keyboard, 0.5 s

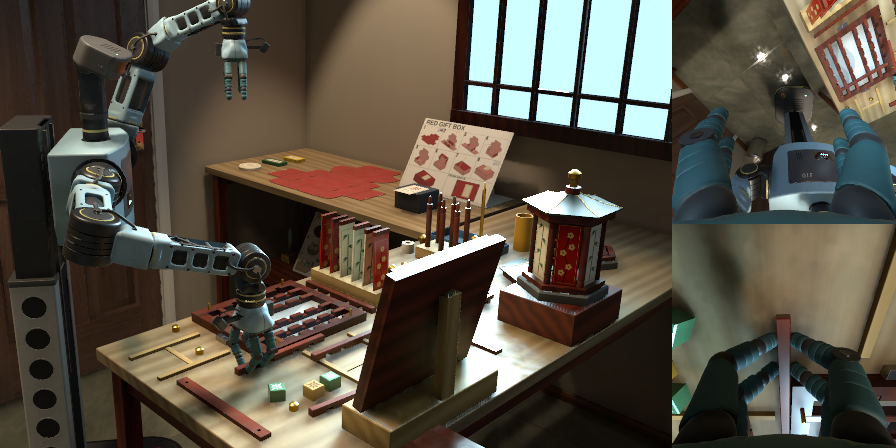R -161 744 1378, 0 100 0, -70 0 71, 8, tips 19 -12 129, 19 12 129, -19 12 129, -19 -12 130. L -259 261 1947, 0 100 0, 18 0 -98, 112, tips 19 66 131, 19 -66 131, -19 -66 131, -19 66 131. Base. Camera 765, 0 30 95, 100 -2 0

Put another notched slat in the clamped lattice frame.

R> a11 r54 w63 k4 e22 l3 x8
